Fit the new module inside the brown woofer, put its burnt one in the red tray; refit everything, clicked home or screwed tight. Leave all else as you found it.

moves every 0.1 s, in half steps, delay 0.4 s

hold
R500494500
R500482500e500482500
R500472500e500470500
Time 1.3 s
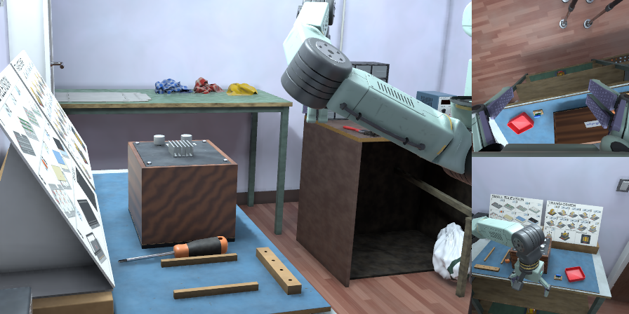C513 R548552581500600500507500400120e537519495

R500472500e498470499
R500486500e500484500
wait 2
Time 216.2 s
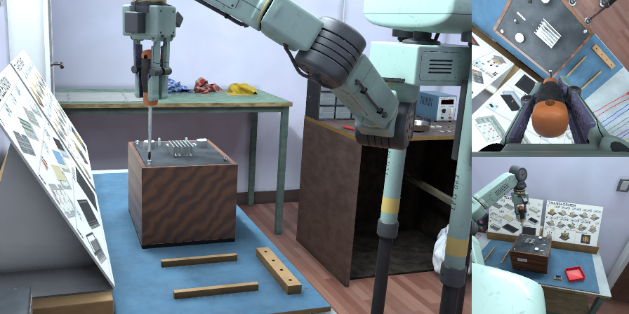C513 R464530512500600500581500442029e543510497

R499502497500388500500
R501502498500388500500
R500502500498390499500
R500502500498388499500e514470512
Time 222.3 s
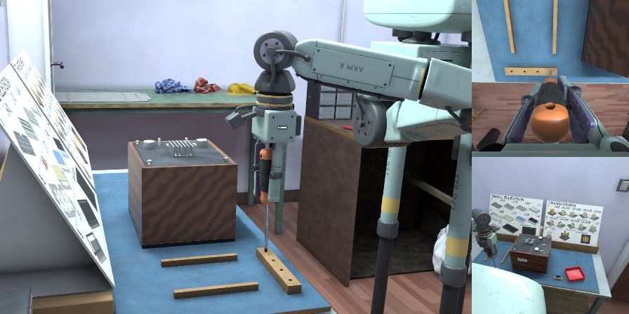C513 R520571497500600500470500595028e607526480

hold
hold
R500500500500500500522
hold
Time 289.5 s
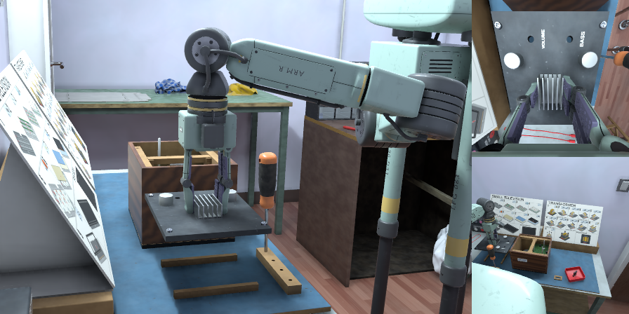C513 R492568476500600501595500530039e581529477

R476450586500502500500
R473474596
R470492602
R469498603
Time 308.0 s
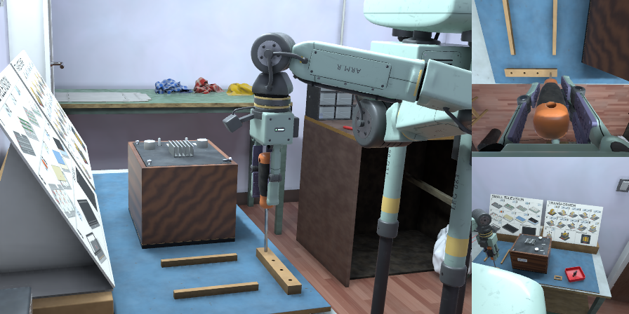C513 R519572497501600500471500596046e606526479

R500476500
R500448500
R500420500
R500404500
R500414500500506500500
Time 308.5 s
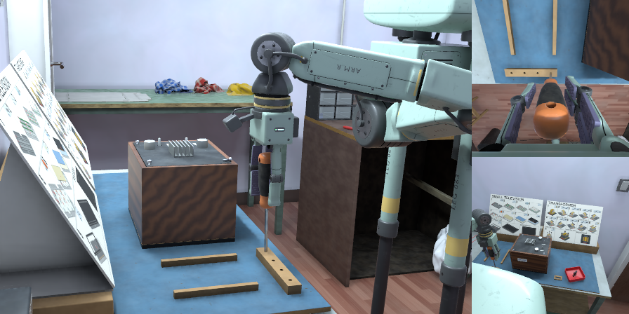C513 R519572497501600500471500596053e606526479

R499432502500516500500
R494458508500540500500
R489478517500566500500e482492500
R485494521500582500500e479500496
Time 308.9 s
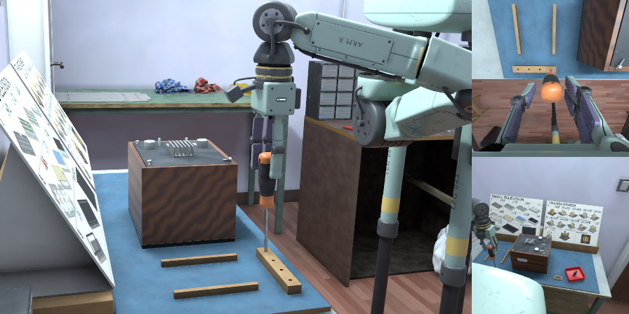C513 R519557497500600500471500596052e605519481

R485498524500588500500e477498497
R483500525500590500500e478500495
R484502526500592500500e472508492
R484502528500592500500e475502496
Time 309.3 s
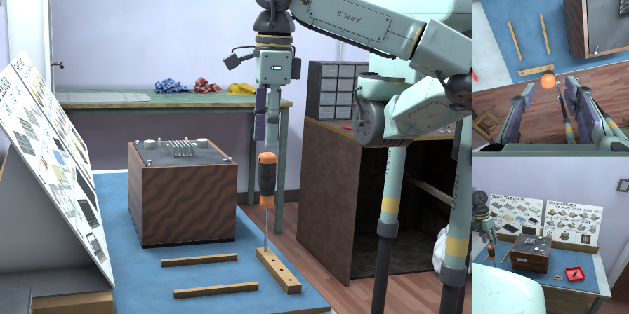C513 R518546498500600500499500600052e602516482

R483502525500590500500e477502497
R483502525500590500500e478496500
R484504526501588498500e477500497
R484504526501592498500e478494500
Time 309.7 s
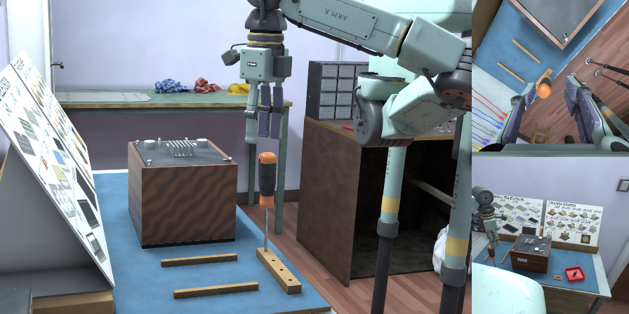C513 R515546504500600500561500579052e596516481

R484506526500590500500e473508495
R484508526500590500500e477506497
R483508525500592500500e472508497
R484508523500590500500e479498501
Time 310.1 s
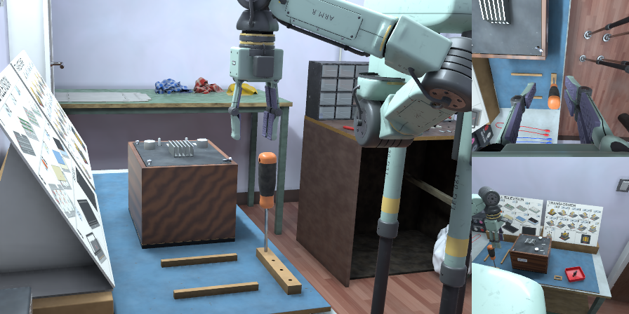C513 R511547510500600500599500516052e590516481

R485512524502590501500e479506498
R486514522500590500500e482500500
R485518519500590500500e479510496
R490522515500590500500e482516495
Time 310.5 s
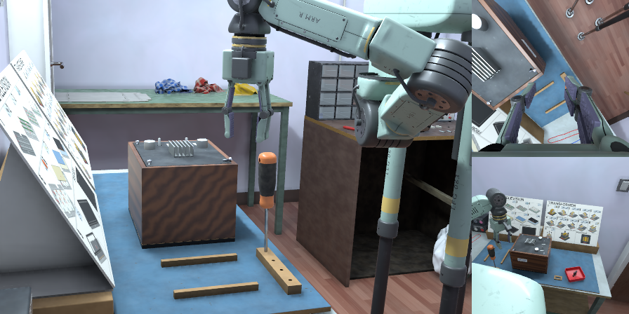C513 R508548516500600499587500451052e585517480

R494524512500586500500e491514495
R496522507500572500500e491516495
R498516504500552500500e490522493
R499508502500526500500e494516495
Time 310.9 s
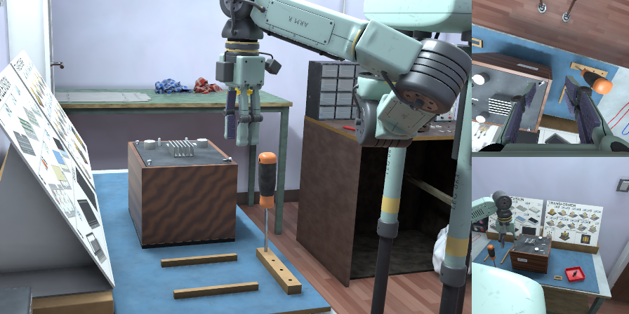C513 R505551520500600499545499411052e581518480

Re496506498
R500500500
hold
R500502500500500500466
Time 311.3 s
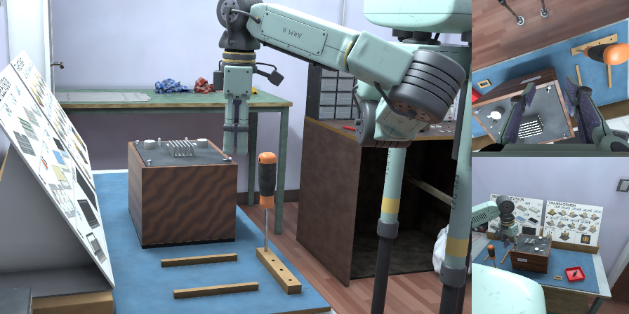C513 R504556522500600500492500400053e579522479

R500514500
R500526500
R500526500
R500520500
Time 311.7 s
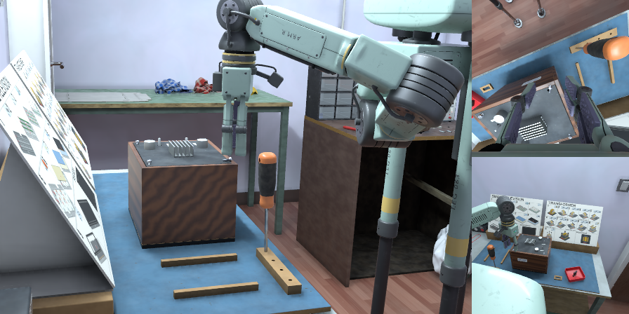C513 R504556522500600499491499400053e578523478

R500510500
hold
hold
R498502499500500500481
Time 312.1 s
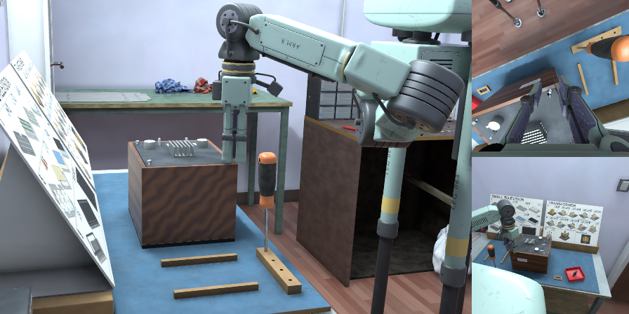C513 R504561522500600499491499400026e579525478

hold
hold
hold
hold
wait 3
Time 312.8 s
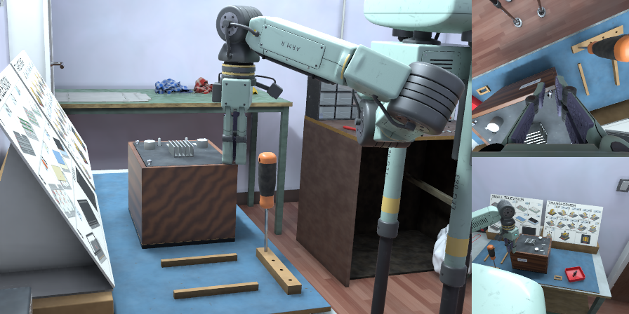C513 R504561522500600500491500400016e579526478

hold
hold
hold
hold
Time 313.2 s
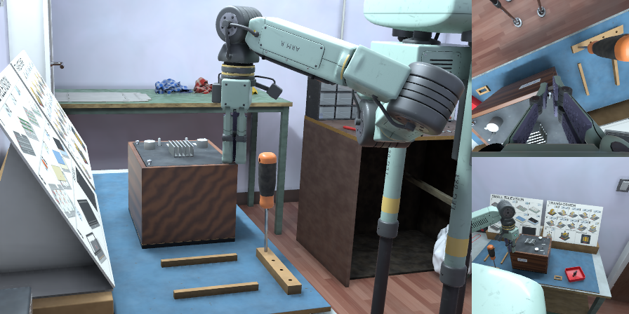C513 R504561522499600500491500400008e579526477

R500486500
R500472500
R502476501
hold
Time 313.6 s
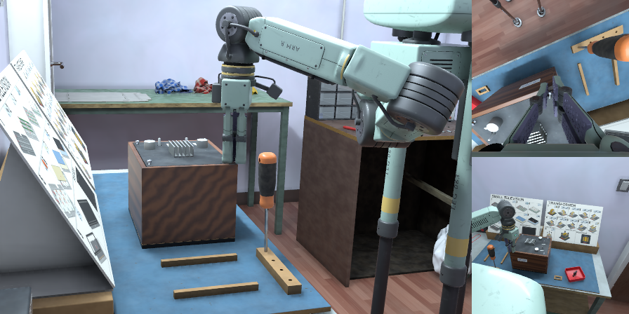C513 R504561522499600500491500400008e579526478

R500500500
hold
R500498500500498500500
R500488500500488500500
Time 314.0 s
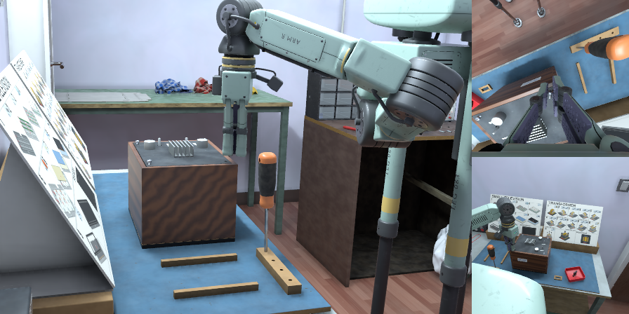C513 R504557522499600499491499400008e578524478

R500476500500474500500e506470510
R498470499500450500500e512456515
R498468499500430500500e517448520
R497468496500418500500e519444524
R496468495502414501500e511460517
